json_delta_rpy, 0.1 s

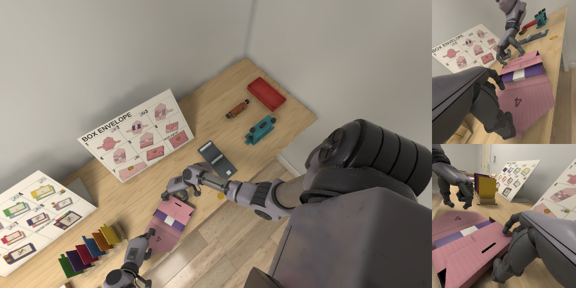R 408 -51 822, -8 46 -88, 88 45 15, 37, tips 15 11 115, 24 82 116, 5 43 74, -11 40 66, -27 38 59. L 396 145 830, 0 -23 -97, -45 87 -21, 31, tips 16 -14 110, 24 -78 111, 5 -43 74, -11 -40 66, -27 -38 59. Base. Camera 188 -50 1768, 18 -33 -93, -87 -49 0

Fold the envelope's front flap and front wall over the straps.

{"right": {"grip": 0.39}, "left": {"position": {"x": -1.4, "y": 7.9, "z": -4.4}, "rotation": {"roll": 2.8, "pitch": -0.4, "yaw": -2.6}}}
